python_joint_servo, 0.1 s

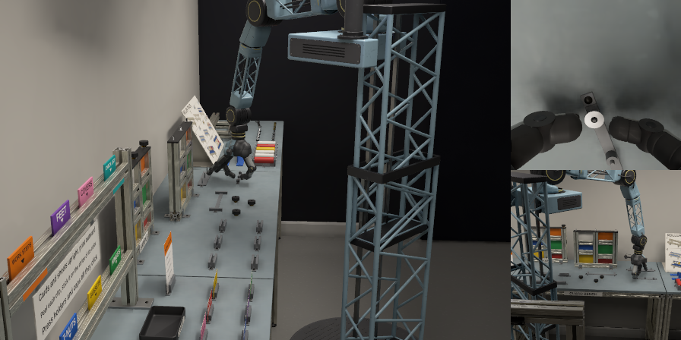R joints 5 91 0 73 1 15 -27, 727 -50 801, 1 1 -100, 94 35 2, 24, tips 0 -25 158, 30 125 157, 0 23 160, -30 122 160. Torso joints 926. Base. Camera -1246 1716 1621, 70 -66 -28, -69 -73 1
arm.servo_j([0.083, 1.597, 0.004, 1.269, 0.025, 0.264, -0.465])
arm.gripper.move(0.024)
arm.move_thumb(0.000, -0.025, 0.158)
arm.move_index(0.030, 0.125, 0.157)
arm.move_middle(0.000, 0.023, 0.160)
arm.move_ring(-0.030, 0.122, 0.160)
torso.move(0.926)
base.move(0.000, 0.000, 0.000)

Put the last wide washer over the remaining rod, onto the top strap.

arm.servo_j([0.084, 1.606, 0.004, 1.261, 0.024, 0.260, -0.465])
arm.gripper.move(0.015)
arm.move_thumb(0.000, -0.020, 0.158)
arm.move_index(0.030, 0.124, 0.157)
arm.move_middle(0.000, 0.017, 0.160)
arm.move_ring(-0.030, 0.126, 0.156)
